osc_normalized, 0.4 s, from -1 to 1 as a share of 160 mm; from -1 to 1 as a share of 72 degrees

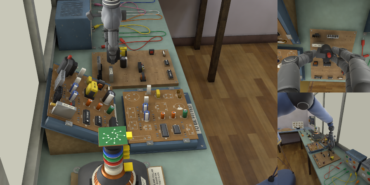R 877 -124 887, 1 -1 -100, 26 -97 1, 42, tips 0 -32 176, 15 33 178, -15 33 178. Base. Camera 623 946 1591, 11 -76 -64, -99 -16 3

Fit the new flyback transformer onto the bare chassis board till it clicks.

[-0.360, 0.510, -0.044, 0.004, 0.003, 0.007, 0.64, 0.000, 0.000, 0.000, 0.000, 0.000, 0.000, 0.000, 0.000, 0.000, 0.000, 0.000, 0.000]
